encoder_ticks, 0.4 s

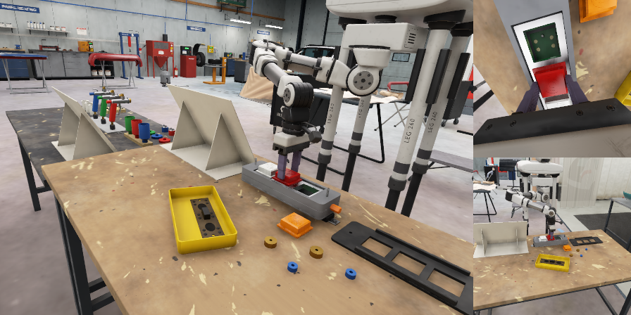R joints 63 100 -101 131 -89 75 -24, 601 7 84, 0 0 -100, 100 2 0, 51. Torso joints 682. Base. Camera 1222 463 407, -63 -69 -36, -75 65 6
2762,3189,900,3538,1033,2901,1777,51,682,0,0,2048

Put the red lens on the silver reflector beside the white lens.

2760,3185,892,3537,1024,2897,1779,45,681,0,0,2048
